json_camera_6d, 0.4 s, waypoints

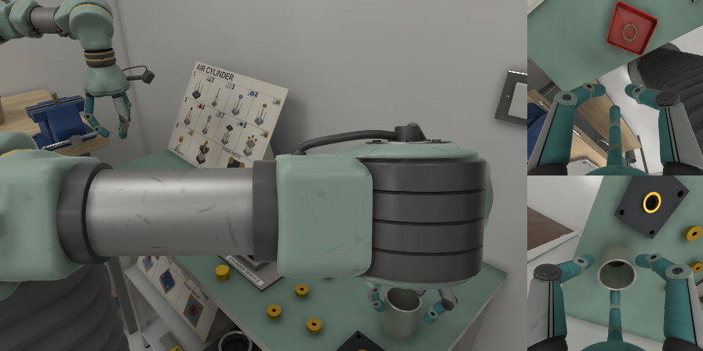R 230 202 629, 2 87 50, -66 -36 66, 68, tips 0 -42 147, 36 21 146, -36 21 146. L -338 -106 889, 2 87 50, 70 34 -63, 34, tips 0 25 146, 21 -13 147, -22 -13 147. Base. Camera 566, -3 -86 -50
{"right": {"position": [0.230, 0.202, 0.629], "rotation": [-0.749, 0.345, -0.566, -0.662, -0.363, 0.655], "gripper": 0.068, "thumb": [0.000, -0.042, 0.147], "index": [0.036, 0.021, 0.146], "middle": [-0.036, 0.021, 0.146]}, "left": {"position": [-0.338, -0.106, 0.889], "rotation": [0.714, -0.363, 0.599, 0.700, 0.341, -0.628], "gripper": 0.034, "thumb": [0.000, 0.025, 0.146], "index": [0.021, -0.013, 0.147], "middle": [-0.022, -0.013, 0.147]}, "base": [0.000, 0.000, 0.000]}

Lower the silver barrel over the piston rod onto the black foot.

{"right": {"position": [0.230, 0.203, 0.629], "rotation": [-0.749, 0.345, -0.566, -0.662, -0.363, 0.656], "gripper": 0.059, "thumb": [0.000, -0.037, 0.147], "index": [0.032, 0.019, 0.146], "middle": [-0.032, 0.019, 0.146]}, "left": {"position": [-0.338, -0.106, 0.889], "rotation": [0.714, -0.363, 0.599, 0.700, 0.341, -0.628], "gripper": 0.034, "thumb": [0.000, 0.025, 0.147], "index": [0.022, -0.013, 0.147], "middle": [-0.022, -0.013, 0.147]}, "base": [0.000, 0.000, 0.000]}
